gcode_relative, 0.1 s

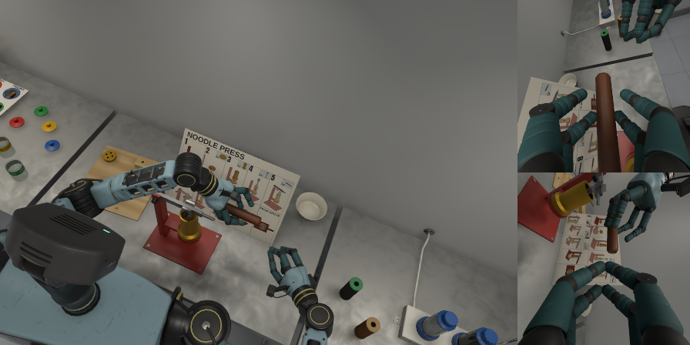R 337 -364 297, 78 56 -29, 38 -6 92, 0, tips 19 -4 131, 19 8 131, -19 4 130, -19 -10 130. L 424 -237 312, 5 -68 -73, -94 23 -27, 43, tips 19 30 131, 19 -30 131, -19 -16 132, -19 23 135. Base. Camera -96 -274 1281, 57 1 -82, 21 -97 13

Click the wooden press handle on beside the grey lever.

T1 G91 G1 X-2.0 Y1.1 Z-3.4 A-0.3 B-1.6 C0.2 S0.0
T2 G91 G1 X-10.0 Y0.0 Z-7.0 A-0.9 B-1.4 C-0.6 S43.1
